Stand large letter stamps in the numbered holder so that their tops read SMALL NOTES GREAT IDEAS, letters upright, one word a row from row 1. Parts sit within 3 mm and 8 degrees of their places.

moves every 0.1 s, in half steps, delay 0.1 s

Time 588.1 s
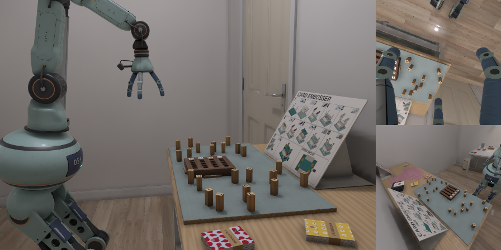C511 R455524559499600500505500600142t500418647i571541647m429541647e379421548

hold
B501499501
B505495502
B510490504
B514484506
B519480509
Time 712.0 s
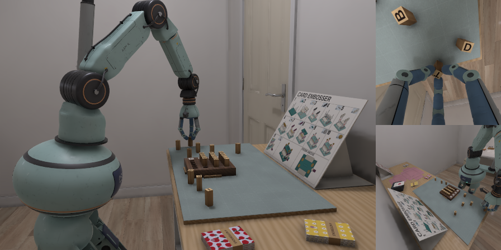C511 R502576586499600499424500566016t500484647i514508647m486508647e468449539

R505438466500508500500
R509442435500514500500
R513456404500522500500
R516474383500526500500
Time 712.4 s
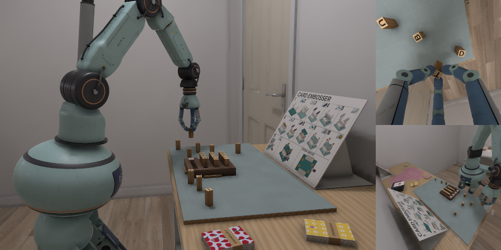C511 R503564575500600500430500572016t500484647i514508647m486508647e464441530

R518488375500528500500
R518496372498528501500
R518498372498528501500
R517500373498530501500
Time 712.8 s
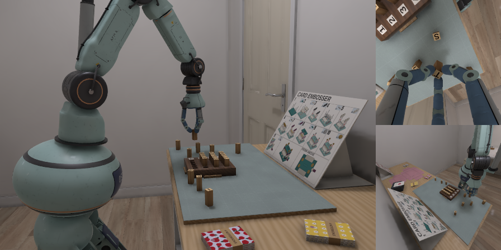C511 R507561548499600500447499585016t500484647i514508647m486508647e461434515

R517502373498530501500
R518502372497528499500
R520500371497528499500
R518500372497528499500
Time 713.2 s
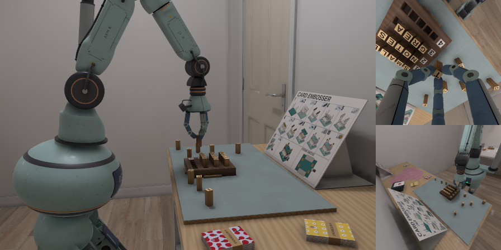C511 R510561520499600501467499594016t500484647i514508647m486508647e459430504

R517500378497528499500
R516500398498524501500
R512502421498516501500
R506508454497510499500
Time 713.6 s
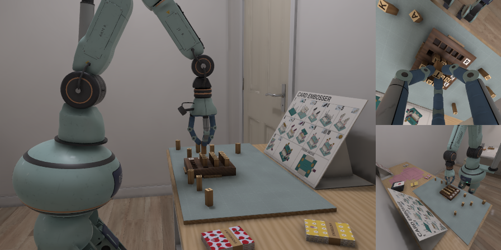C511 R513561496499600501486499599016t500484647i514508647m486508647e460430495

R504516481i493498497m507498497
R501530494
R502538499
R501532502
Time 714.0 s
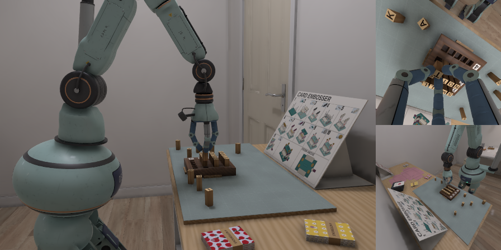C511 R513566491499600500489500599016t500484647i514508647m487508647e463432493

R500520500
R500510500
hold
hold
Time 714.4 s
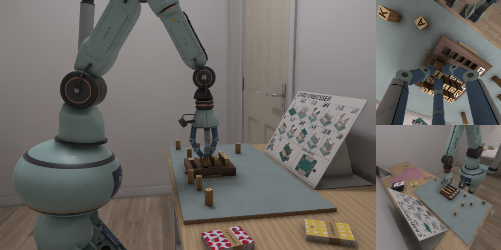C511 R514570491499600500489500599016t500484647i514508647m487508647e467434493

hold
R498502501
R499504503497498499500
R499506503
R500508500
R500510500
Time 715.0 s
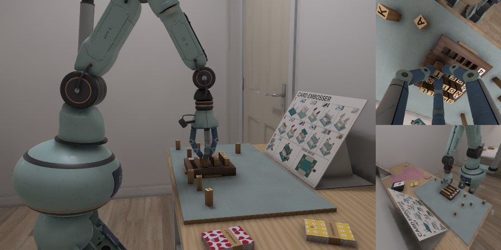C511 R513571492499600499488501599016t500484647i514508647m487508647e468434494

R500512500
R500512500
R500510500
R500510500
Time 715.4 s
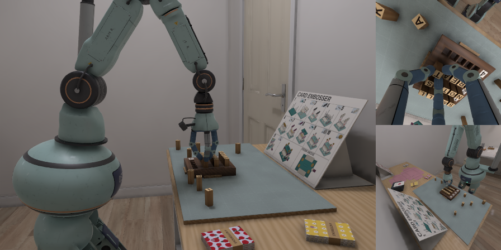C511 R514573492499600499488501599016t500484647i514508647m487508647e470435494

R500510500
hold
R500502500
hold
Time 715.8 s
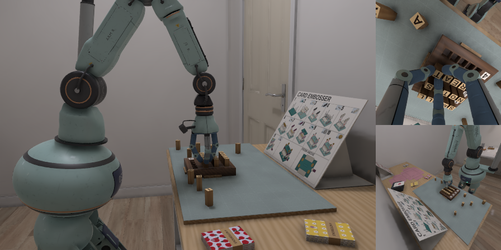C511 R514575492499600499488501599016t500484647i514508647m487508647e471436494

hold
hold
R497500499t500502499i497499498m504499498
Rt500499500i499500500m501500500
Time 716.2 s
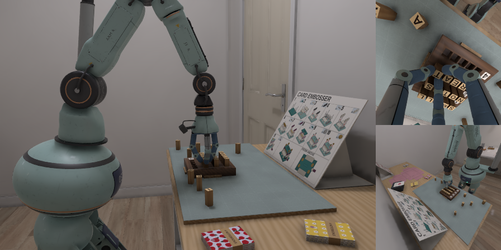C511 R514575492499600499488501599016t500484647i514508647m487508647e471436494

R497492499t500498500i502501500m498501500
R499484498t500496500i503502500m496502500
R500476493500504500500i503502500
R501472483500512500500
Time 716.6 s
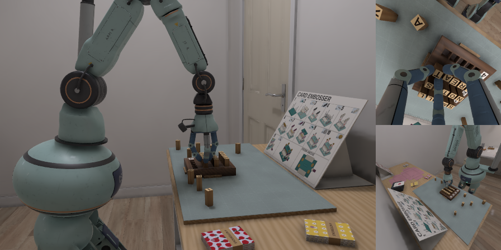C511 R513573491499600499488501599020t500482647i516509647m485509647e470435494

R500480455501526502500t500499500
R500490429500542500500
R500498407500556500500
R501500393500564500500i500500499
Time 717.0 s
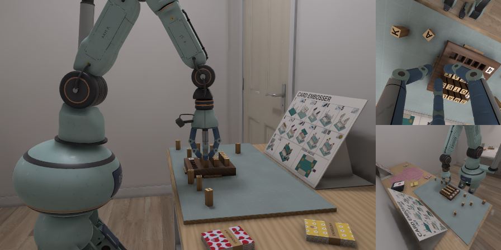C511 R513569482499600499507501600025t500480647i518511647m482510647e467433490

R501500386500568500500
R499500390500568500500
R499502390499568498500
R501502390497566499500
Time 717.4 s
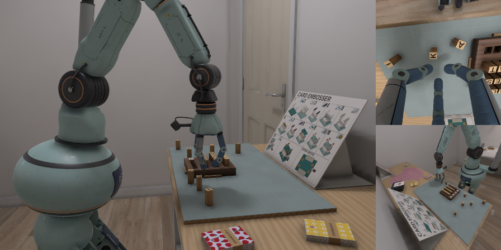C511 R513569458499600501555500584025t500480647i518511646m482510647e468435480

R499506401498560501500
R499508420500548500500
R500510448500532500500
R499510472497516499500
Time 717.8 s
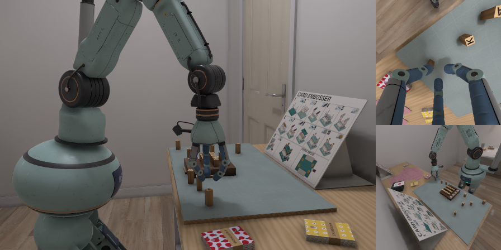C511 R512570437500600501586500551025t500480647i518511646m482510647e470439469

R501506490497506499500
hold
hold
R500512500
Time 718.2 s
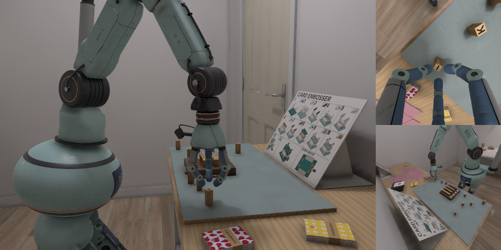C511 R512571433500600501590500545025t500480647i518511646m482510647e471440467

R500524500
R500528500
R500522500t500505500i497498500m505497500
R500516500
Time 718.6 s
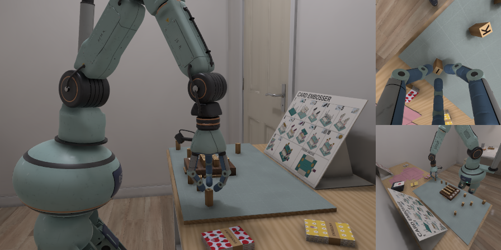C511 R512576433500600500589500545025t500480647i518511646m482510647e473443466

R500508500t500505500i496498500m505497500
Rt500505500i496498500m505497499
Rt500502499i498499499m503498498
Rt500504498i495497497m507496496
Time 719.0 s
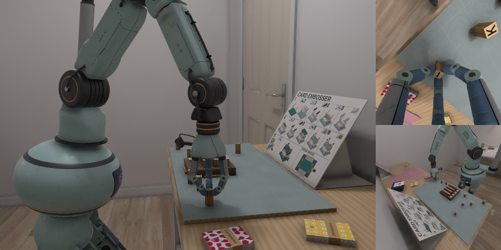C511 R512578433500600500589500545017t500485647i515509647m486508647e474444465

R501500502
R501486502m506497497
R499468503500498500500
R497450514500492500500
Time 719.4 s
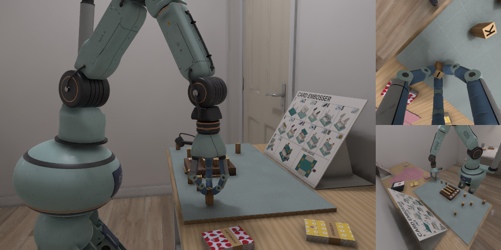C511 R512577433500600500589500545015t500485647i515509646m487507646e474443465

R495440534500484500500m505498498
R492446569500470500500
R486458601501454502500
R483474622501444502500
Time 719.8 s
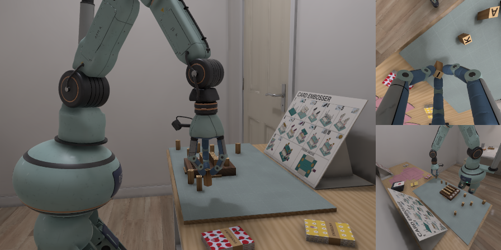C511 R511565441500600500583500556015t500485647i515509646m487507647e466435473

R481488631500442500500
R482496632500442500500
R481500635501440502500
R481504635503438501500
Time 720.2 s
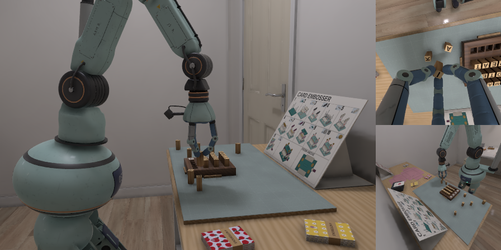C511 R508561469500600499551501586015t500485647i515509646m487507647e458429487

R480508636503438501500
R483518629503442501500
R484528617503448501500
R489532580503464501500
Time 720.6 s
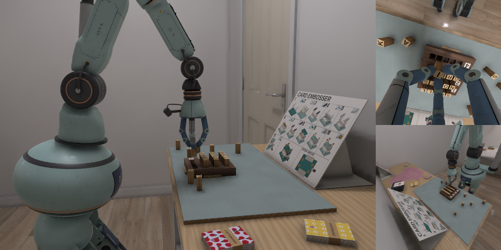C511 R504563498499600499508501600015t500485647i515509646m487508647e456428496

R493532549503478501500
R498522523503490501500
R501514509
hold
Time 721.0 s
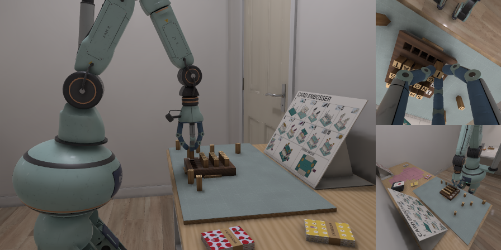C511 R502569510499600500489500599015t500485647i515509646m487508647e461431501

hold
hold
hold
R500502500499506503500
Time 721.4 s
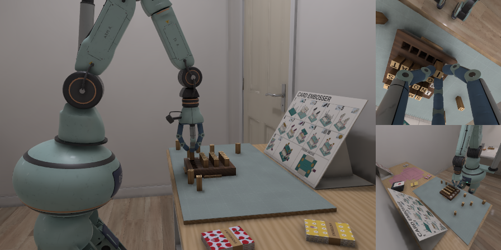C511 R502570511499600500489500599015t500485647i515509646m487508647e462431501

R502504499499512503500
R502506499499508503500
R499510498
R500510500
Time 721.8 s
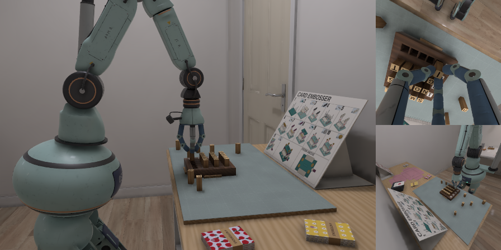C511 R503571510497600500494500600015t500485647i515509646m487508647e463432501

R500510500
R500510500
R500512500
R500512500
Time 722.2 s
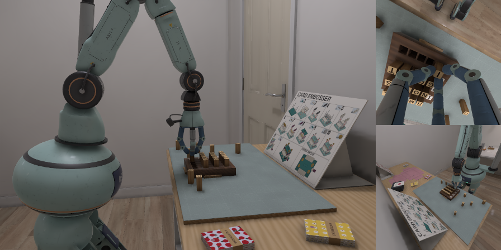C511 R503573510497600500494500600015t500485647i515509646m487508647e465433501

R500510500i494497497m505499498
hold
hold
hold
R498502501t500502499i497499499m503499499
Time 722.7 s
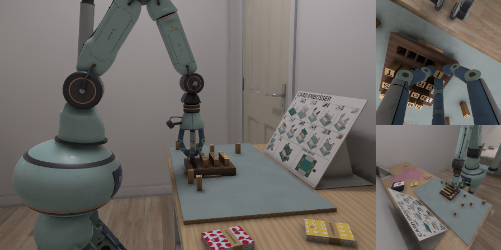C511 R503575510497600500494500600015t500485646i515509646m487508647e467434502

R497500499t500499500i499500500m500499500
R497492499t500498500i502501500m498501500
R498482501500502500500t500496500i504502500m497502500
R498476508500508500500
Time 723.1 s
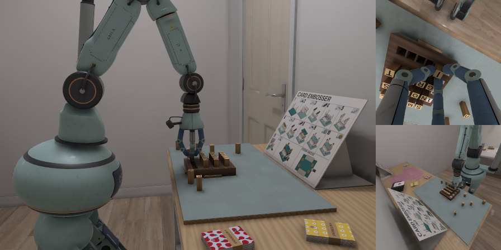C511 R502574510497600500494500600018t500484647i516509647m486508647e466434502

R496474519500518500500t500497500i502501500m497502500
R489480550500542500500t500498500i499499500
R482490580500570500500i499499500
R477498602498590501500
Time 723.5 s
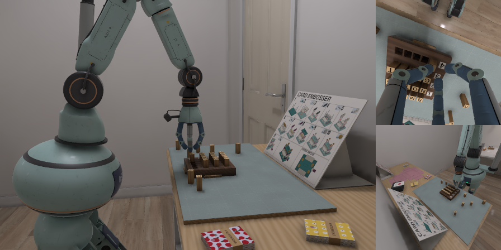C511 R501569516497600500511500599024t500480647i519511646m483510647e461431503

R475500613500600500500
R475500618500604500500
R472500620500606500500
R472502624502610499500
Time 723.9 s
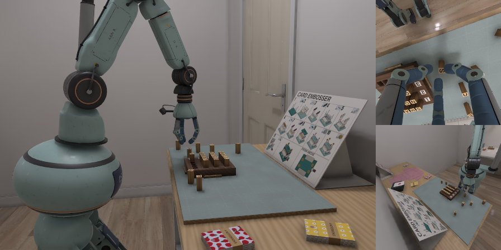C511 R496569539498600499574502567025t500480647i518510646m482510647e460432512

R472502624502610499500
R473504614500602500500
R477508598500588500500
R486512568502560499500
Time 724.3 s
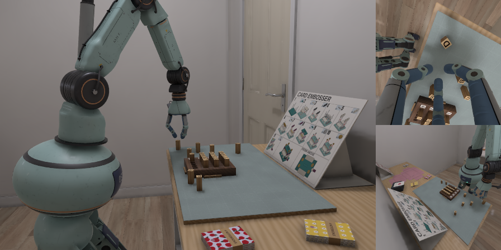C511 R490569566499600499600501492025t500480647i518510646m482510647e460437525

R493510538502532499500
R497506514502514499500
hold
R500502500
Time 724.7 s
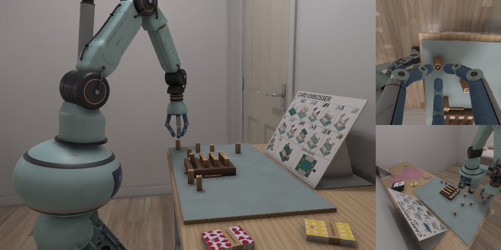C511 R488571576500600499593500463025t500480647i518510646m482510647e460440532

hold
hold
R500510500
R502522499501498502500
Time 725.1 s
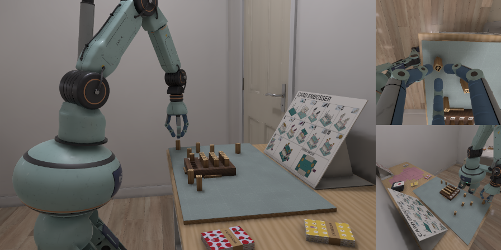C511 R488572576500600499593500463025t500480647i518510646m482510647e460440532

R502528499
R500524500t500504500i497499500m503498500
R499516498t500505500i496498500m505497500
R500510500t500505500
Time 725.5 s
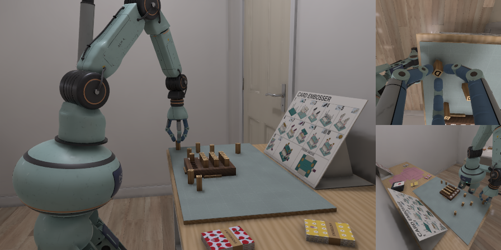C511 R489577575499600500593501464022t500482647i517510646m483510647e462442534

R500504500t500505500i496498500m505497500
Rt500501499i498499499m503499498
Rt500504498i494497497m507496496
hold
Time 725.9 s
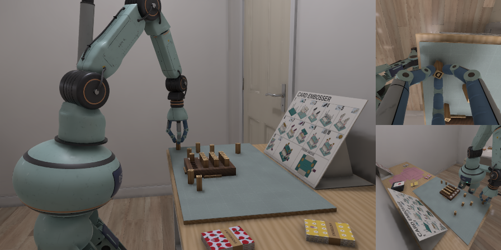C511 R489578575499600500593501464016t500485647i515509647m486508647e463443535

R500488500m506497497
R500472500
R502452489500490500500
R506440475500478500500
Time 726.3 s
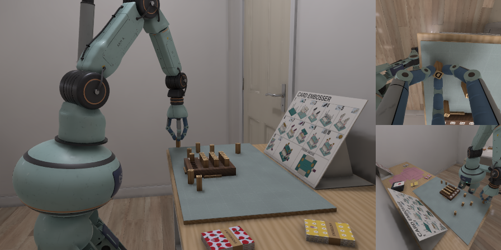C511 R489574575499600500594501465015t500485646i515508646m486507646e462441533

R512442448500458500500
R516456421500436500500
R522472403497418499500
R525486394497410499500
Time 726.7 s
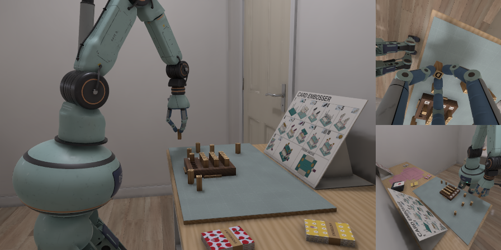C511 R491562562499600500600501503015t500485646i515508646m487507646e457433521

R526494391498408501500
R525498390498406501500
R524500388499406498500
R525502390499408498500
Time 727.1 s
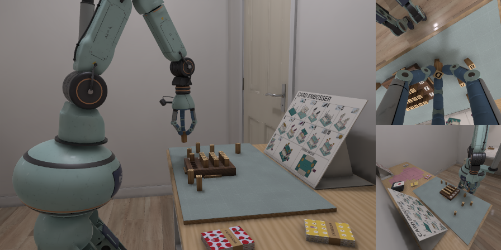C511 R496561538499600500574501567015t500485646i515508646m487507646e454429509

R525502390497408499500
R526502391497408499500
R521500406497420499500m506499497
R517500425497436499500
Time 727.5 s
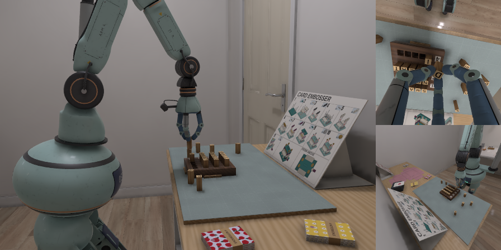C511 R501561514499600501515500599015t500485646i515508646m487507646e454427501

R510506453497460499500
R506516480498482501500
R503528493500494500500t500502499i495498498m505498499
R502538499m504498499
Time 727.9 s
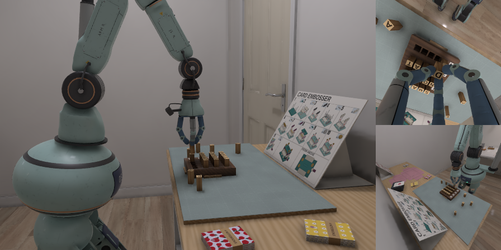C511 R503563506499600500489500599015t500486646i515508646m487508646e455428498

R500534500
R500522500
R500512500
hold
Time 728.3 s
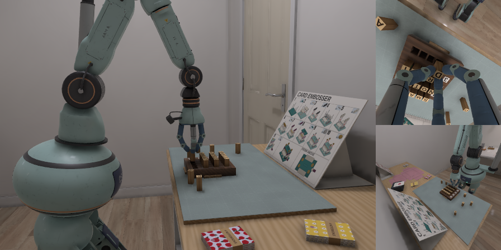C511 R503570505499600500489500599016t500485646i515508646m486508647e461431499

hold
hold
R500500500501502502500
R502502499504506502500
R502506499
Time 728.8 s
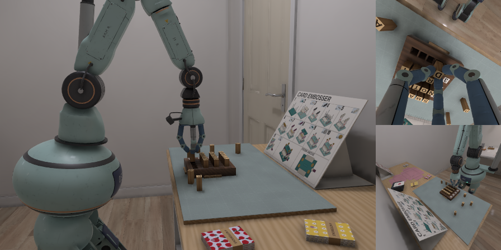C511 R503570505499600501491499600016t500485646i515508646m486508647e462431499

R500508500
R500510500
R500512500
R500512500
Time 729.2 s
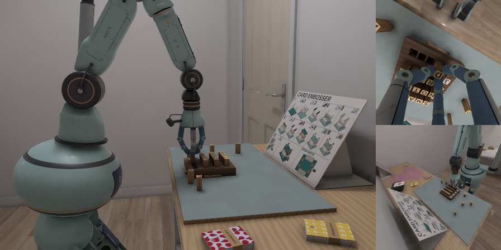C511 R503572505498600502492498600016t500485646i515508646m486508647e464432498

R500510500
R500510500
R500510500
R500508500
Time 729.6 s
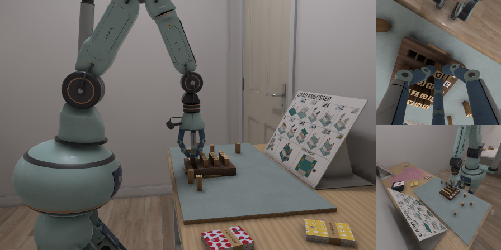C511 R503574505498600502492498600016t500485646i515508646m486508647e466433499

hold
hold
hold
hold
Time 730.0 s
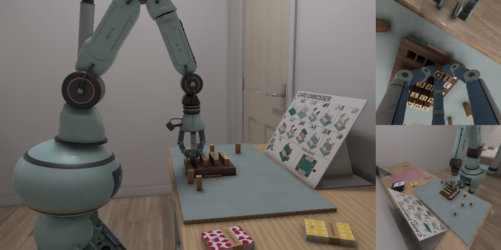C511 R503575505498600502492498600016t500485646i515508646m486508647e467434499

hold
Rt500501499i496499498m504499498
R498498501t500501500i499500500m501500500
R498492501t500499500i501501500m499501500
R500484500t500497500i503502500m497502500
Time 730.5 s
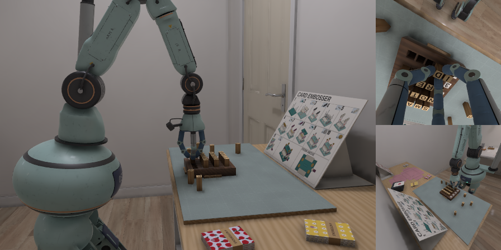C511 R503575505498600502492498600016t500485646i515509646m486508647e467434499

R505476504500498500500t500496500i503502500m497502500
R514474515500496500500
R536480539500488500500t500498500i501500500m498501500
R559490560498482501500t500498500
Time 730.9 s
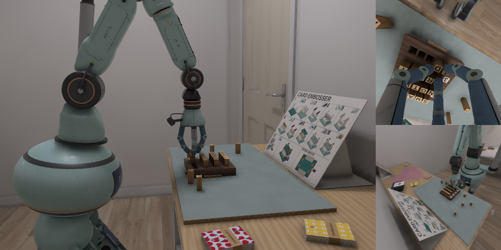C511 R504570507499600502490498600023t500481646i518510647m483510647e463432499

R578498578498476501500
R588500591499472498500
R589502592501472497500
R589502592502472499500
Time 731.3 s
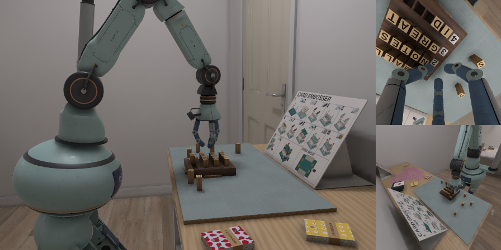C511 R521569523498600500473499596025t500479646i518510647m482510647e471438506

R591502591502470499500
R591502591501470497500
R580504582501474497500
R567508571501478497500
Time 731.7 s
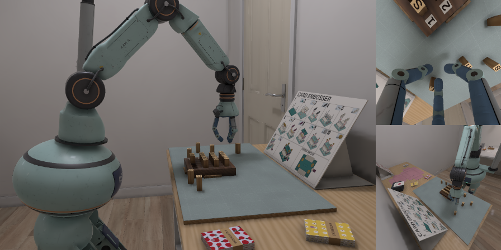C511 R541569543498600500453499588025t500479646i518510647m482511647e482449516

R545512545501486497500
R523510521502494499500
R508506509502498499500
R501502502
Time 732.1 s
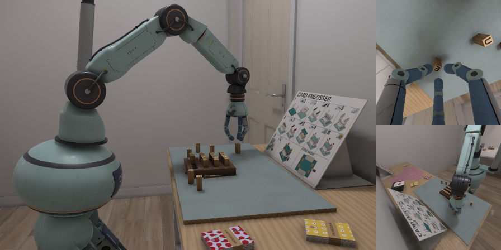C511 R551571553499600500443500582025t500479646i518510647m482511647e488459522

hold
hold
R500512500
R500526500500498500500
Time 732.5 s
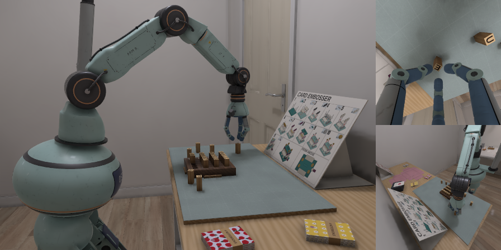C511 R551572554499600500443500582025t500479646i518510647m482511647e488459522

R502528499
R502524499t500505500i496498500m505497500
R500516500
R500508500t500505500i496498500m505497499
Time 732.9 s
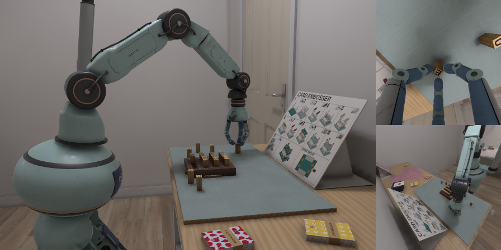C511 R552577553499600500442500581024t500480646i518510647m483510647e490462523

Rt500505500i495498500m505497499
Rt500501500i497499499m503498499
Rt500504498i494497497m507496497
R498498501
